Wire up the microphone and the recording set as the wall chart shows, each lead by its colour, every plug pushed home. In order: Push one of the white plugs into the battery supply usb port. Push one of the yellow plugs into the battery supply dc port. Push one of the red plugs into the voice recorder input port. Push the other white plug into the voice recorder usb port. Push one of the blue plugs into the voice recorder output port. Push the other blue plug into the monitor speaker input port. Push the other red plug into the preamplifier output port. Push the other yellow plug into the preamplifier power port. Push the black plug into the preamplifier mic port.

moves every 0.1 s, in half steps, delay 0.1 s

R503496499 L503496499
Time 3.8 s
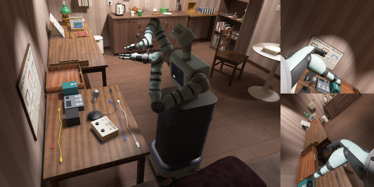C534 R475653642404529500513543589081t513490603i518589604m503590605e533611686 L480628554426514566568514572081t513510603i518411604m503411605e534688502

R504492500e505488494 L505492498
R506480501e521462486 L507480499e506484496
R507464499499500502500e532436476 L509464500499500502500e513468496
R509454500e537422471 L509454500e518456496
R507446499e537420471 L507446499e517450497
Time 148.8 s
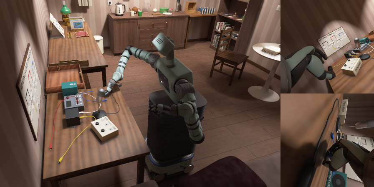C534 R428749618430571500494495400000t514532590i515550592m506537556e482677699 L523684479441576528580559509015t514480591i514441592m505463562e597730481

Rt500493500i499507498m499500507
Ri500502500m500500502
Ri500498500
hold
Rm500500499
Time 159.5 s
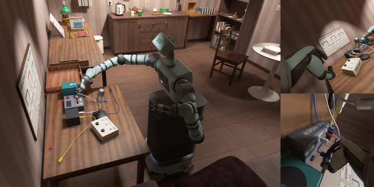C534 R376725591415546473530500405002t516528590i516547592m505538552e464686665 L523684479441576528580559509015t514480591i514441592m505463562e597730482

Rm500500501
hold
hold
hold
R503502499495500502500
R503506499491500504500
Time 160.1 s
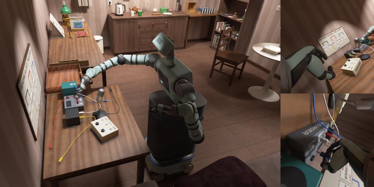C534 R376725591415546473530500405002t516528590i517546592m505538553e464686665 L523684479441575528580559509015t514480591i514441592m505463562e597730482

R503508499490500506500
R503508499488500505500
R502508501
R501506503
R502506501
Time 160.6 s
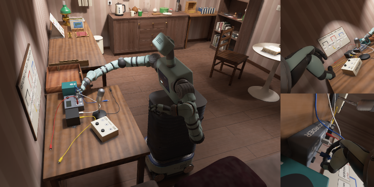C534 R376728591414541470530493405002t516528590i517546592m505538553e465694665 L523684479441576528580559509015t514480591i514441592m505463562e597730482

R504506500
R505504503
R506500505
R507498508
R505498507t501510496i500490493
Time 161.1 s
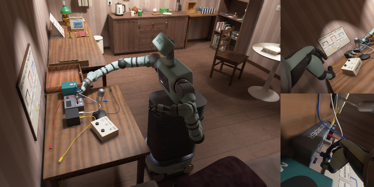C534 R377730591414540470530493405002t516528590i517547592m505538553e466695666 L523684479441575528580559509015t514480591i514441592m505463562e597730482

R501498503t502512495i501488492
R498498499t502514493i501486489
R496498498t502516492i501484488
R496496494t501512495i502488492
R497496492t501508497i502491495
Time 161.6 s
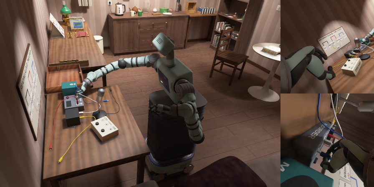C534 R376730591414541470530493405002t516528590i516547591m505538553e466695665 L523684479441576528580559509015t514480591i514441592m505463562e597730482

R498496495t502509496i502491494
R503496499
R504498504i498490493
R507498508i500491494
R507498508
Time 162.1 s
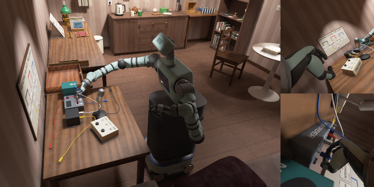C534 R376730590414541470530493405002t516528590i518546591m505538553e465696663 L523684479441575528580559509015t514480591i514441592m505463562e597730482

R504500504
R502500501i502492495
hold
Rt502511495i502490494
Rt502513494i501487492
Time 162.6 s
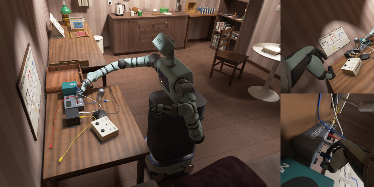C534 R376730590414540470530493405002t516528590i517547591m505538553e466696664 L523684479441575528580559509015t514480591i514441592m505463562e597730482

Rt502515492i502486490
Rt503517491i504485489
Rt503519490i504483488
Rt503520489i504483487
hold
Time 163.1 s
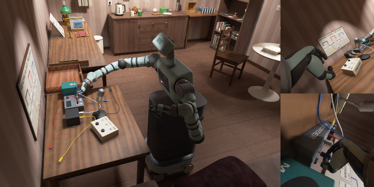C534 R376731591414541470530493405002t515528590i516546591m505538553e466696664 L523684479441575528580559509015t514480591i514441592m505463562e597730482

R502498501t503519489
R503504499
R503510499
R502514501
R502514501
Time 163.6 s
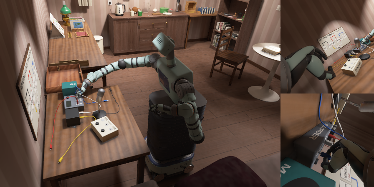C534 R376732591414540470530493405001t515528590i516547591m505538553e466697664 L523684479441575528580559509015t514480591i514441592m505463562e597730482

R502516501
R501520503
R500524504
R500522504
R500520504t504519489i504482487
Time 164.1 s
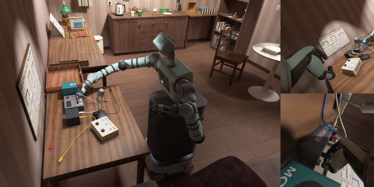C534 R376734590414540470530493405001t513529590i516547591m505538553e466699662 L524684479441575528580559510015t514480591i514441592m505463562e597730482

R500518504
hold
R501512503
R502500501
R502490501
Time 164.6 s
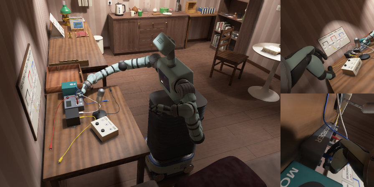C534 R376735591414540470530492405000t510530589i515547592m505538553e466700662 L524684479441575528580559510015t514480591i514441592m505463562e597730482

R502490501
hold
Rt505516490i504483488
Rt504513493i503486491
Rt503508496i502491495m500500499
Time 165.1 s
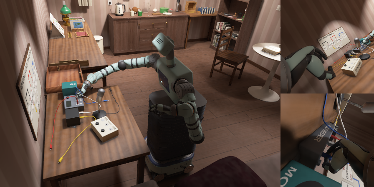C534 R376734590414541470530493405001t512529590i516547591m505538553e466698663 L523684479441576528580559509015t514480591i514441592m505463562e597730482

Rt501503499i501497499m500500499
Rt499500500i499500500m500500501
Rt499499500i498501499m500500501
Rt499499499i499501499
Rt500498499i500502499
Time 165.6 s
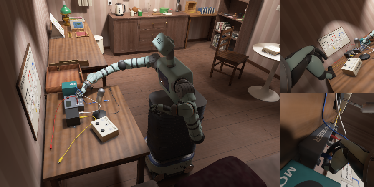C534 R376734591414540470530493405003t512527590i516549592m505538553e466698664 L523684479441575528580559509015t514480591i514441592m505463562e597730482

Rt500495500i499507499m500500501
Rt501493501i498508499m500499504
Rt502497501i499505500m500498506
Rt502500501m500499506
Rm500500505
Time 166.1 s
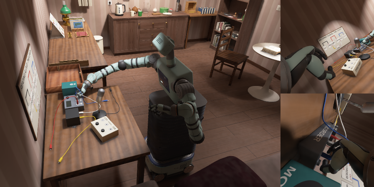C534 R376734590414540470530493405013t513521590i515556591m505536558e466698663 L523684479441575528580559509015t514480591i514441592m505463562e597730482

Rm500500504
Rm500500502
Rm500500502
hold
R510496503m500501502
R519492507
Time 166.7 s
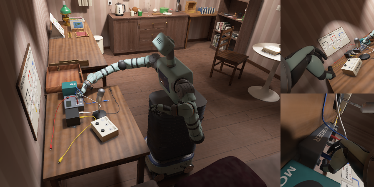C534 R377734591414540470530493405011t514523591i515556591m505536562e466698664 L523684479441575528580559509015t514480591i514441592m505463562e597730482

R534484517m500500501
R550474525t500498500i499502500
R560464532501500498500m500500499
R563460534502500492500m500500499
R558466527504498482500
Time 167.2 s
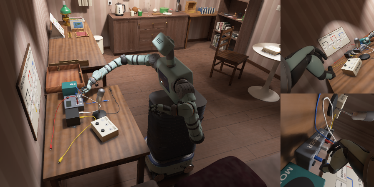C534 R388728597414542471529493405013t514521591i514558591m505537563e469692678 L523684479441575528580559509015t514480591i514441592m505463562e597730482

R551476519509498473500
R547486514510500467500
R543488513512500463500
R541488512513500462500
R541490512513500462500
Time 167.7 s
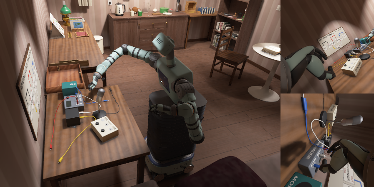C534 R402724601429565475527493404014t514521591i514558591m505537562e471669684 L523684479441575528580559509015t514480591i514441592m505463562e597730482

R541490512513500462500
R539490511514502462500
R534494504514502462500
R529500496513500462500
R522506491512500463500
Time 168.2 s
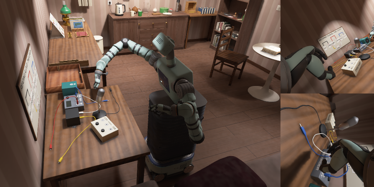C534 R413724603456588485524495403014t514521591i514558591m505537562e472653678 L523684479441575528580559509015t514480591i514441592m505463562e597730482

R520510487513500464500
R518512487513500464500
R517514484512502463500
R517514484512502463500
R518516487512500463500
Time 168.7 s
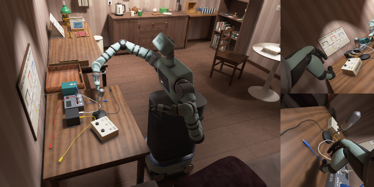C534 R419729600490599496522498403014t514521591i514558591m505537562e468652666 L523684479441576528580559509015t514480591i514441592m505463562e597730482

R518516487511500465500
R517516484513502466500
R517516484513502466500
R518516487511500465500
R517518488511500465500
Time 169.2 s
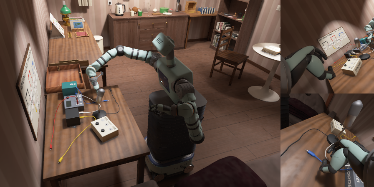C534 R425734595524597507522502402014t514521591i514558591m505537562e463660651 L523684479441576528580559509015t514480591i514441592m505463562e597730482

R515518487511502470500
R513512491507502477500
R511506496505500485500
R507500499502500492500
hold
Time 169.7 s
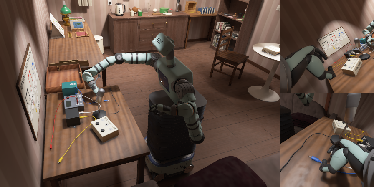C534 R428737593546588514522504403014t514521591i514558591m505537562e462673638 L523684479441576528580559509015t514480591i514441592m505463562e597730482

hold
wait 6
R504498504
hold
hold
hold
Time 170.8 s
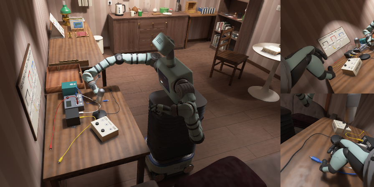C534 R428737593546588514522504403014t514521591i514558591m505537562e462673639 L523684479441575528580559509015t514480591i514441592m505463562e597730482

R509506504e499506506
R519518507501498503500e497504519
R527530509e498502521
R530536511499500502500
R524538510
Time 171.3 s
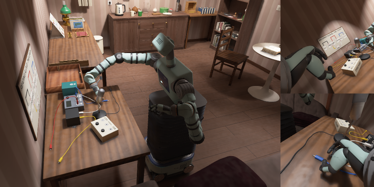C534 R432743594544588515523505403014t514521591i514558591m505537562e462672642 L523684479441575528580559509015t514480591i514441592m505463562e597730481

R517532506t500503500i500497500
R510524503t501505500i501495500
R505514503
Ri501495500
R504500502i500495500
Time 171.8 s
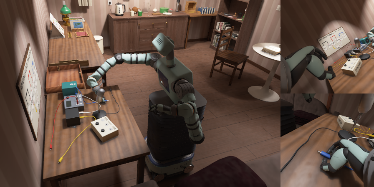C534 R435750595544589514522505403007t515525591i515554591m505537562e461675645 L523684479441575528580559509015t514480591i514441592m505463562e597730481

Rt500501500
Rt500502500i500496501
Rt500503500i501496501
Rt500499500i500500501
Rt500506496i501494496m500500499
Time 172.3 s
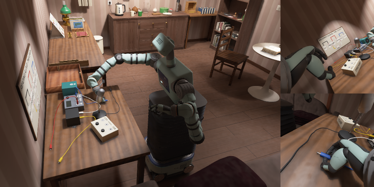C534 R435750595544589514522504403003t515527591i516549592m505537562e461675645 L523684479441575528580559510015t514480591i514441592m505463562e597730481

Rt501514492i502487491m500500497
Rt503520488i504483487
Rt502516491i503485490m500500497
R503496504t502514494i502487493m500500497
R503488504t501510496i502490495
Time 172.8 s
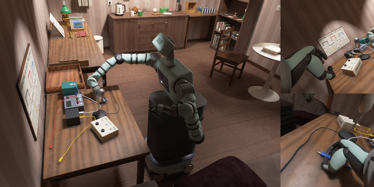C534 R435751595544589514522505403001t515529589i516548591m505537559e461675645 L523684479441575528580559509015t514480591i514441592m505463562e597730481

R500476504t501508497i502491496m500500497
R493458510
R487442518499500502500m500500498
R473436531498500504500m500500498
R462436544498500508500t501510495i500490494
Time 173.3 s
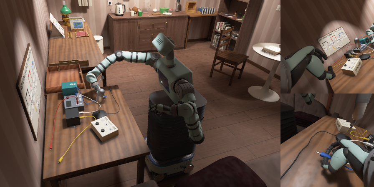C534 R433741598543589514522505403001t515528590i517548592m505537555e462670647 L523684479441575528580559509015t514480591i514441592m505463562e597730481

R459440551496500516500t502512494i501488493m500501498
R461442552495500524500t502514493i501487491
R468444551494500530500t501510495i501490494
R474444547494500535500t501508496i502492495
R477442547494500535500t501509495i501491494
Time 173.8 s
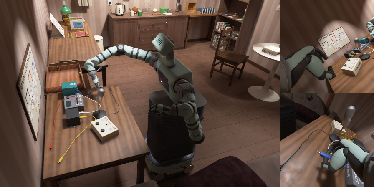C534 R420724612520598509521505402002t515528590i518547592m505538553e465656661 L523684479441575528580559509015t514480591i514441592m505463562e597730481

R479442546492500534500t501509496e526456551 Le496500500
R480444544492500534500i501492495
R480444544494500535500i502491495
R479442543494500535500i501492495
R475444541492500534500i500491495
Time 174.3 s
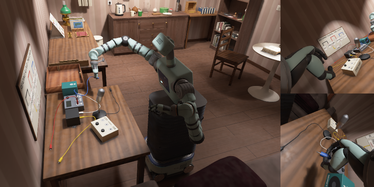C534 R413710623489599503519505402002t515528590i517547591m505538553e473647674 L523684479441575528580559509015t514480591i514441592m505463562e597730481

R470446534492500534500
R465450530494500535500i502492495
R460452522493500537500
R456456516491500536500
R453462510492500534500i502490494
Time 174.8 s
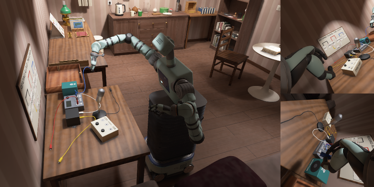C534 R402696630457590495518503402002t515528590i516547591m505538553e480645684 L523684479441575528580559509015t514480591i514441592m505463562e597730481

R452466503493500537500t502512494i501489492
R450472497493500537500t503514493i503487492
R450474493491500536500t502516491i503486490
R450478488491500536500t503517490i503484488
R450482488493500537500t502519489i504482487
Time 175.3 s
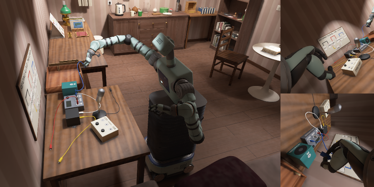C534 R387688630430570489518502402001t515529590i516547591m505538553e479648686 L523684479441576528580559509015t514480591i514441592m505463562e597730481

R452488485493502537500
R452490480491502536500
R450498475492500534500
R449510468494500530500
R454532459495500520500
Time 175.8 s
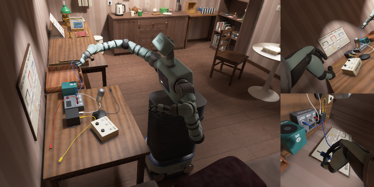C534 R371685624411544485517501401001t515529590i516547591m505538553e473657682 L523684479441576528580559509015t514480591i514441592m505463562e597730481

R461550453497500510500
R475566456499500506500
R487574464
R496570480
R502558492t503517491i504484489
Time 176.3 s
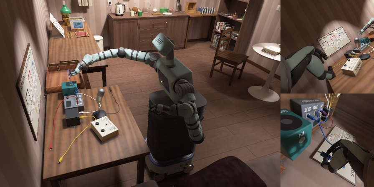C534 R362704613408537485517501401001t515529590i516547591m505538553e465675670 L523684479441576528580559509015t514480591i514441592m505463562e597730481

R504538497t503513493i503487491
R503522499t502508496i502491494m500500499
R503510499i502492495
Rt501508497
hold
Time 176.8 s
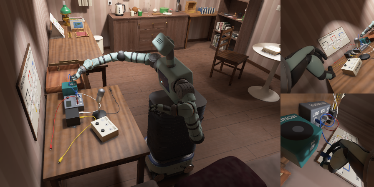C534 R362710613408537484517500401002t516528590i517547591m505538552e465679669 L523684479441576528580559509015t514480591i514441592m505463562e597730481

hold
R504496502
hold
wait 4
R503496499
hold
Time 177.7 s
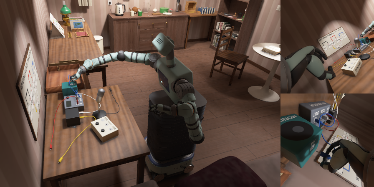C534 R362710613408537484517500401002t516528590i517547591m505538552e465679669 L523684479441575528580559509015t514480591i514441592m505463562e597730481

hold
hold
R504500502495500497500
R504504502492500494500
R503508499493500492500
R503506499492500494500
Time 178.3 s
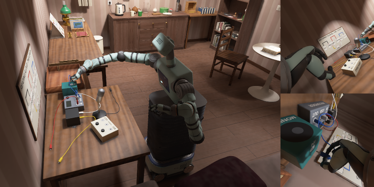C534 R362711613409538483517497401002t516528590i517547591m505538552e464680668 L523684479441576528580559509015t514480591i514441592m505463562e597730481

R503506499
R502506501
R504506502
R504506502
R505504503
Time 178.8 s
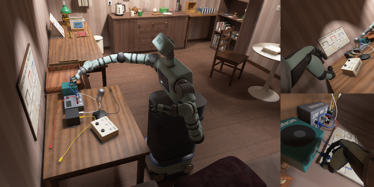C534 R362714612410540482517493402002t516528590i517547591m505538552e464682667 L523684479441576528580559509015t514480591i514441592m505463562e597730481

R507500504
R508498506t502511495i500489493m500500501
R505498507t503513494i501487492
R503500504t503515493i501486490
R500500500t503517491i502484488
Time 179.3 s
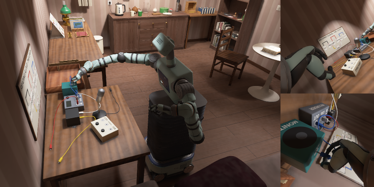C534 R363714613410540482517493402002t516528590i517547591m505538552e465683669 L523684479441575528580559509015t514480591i514441592m505463562e597730481

R498498495t504518489i504483487
R497498492t504519489
R495498493
R495498493
R501498498
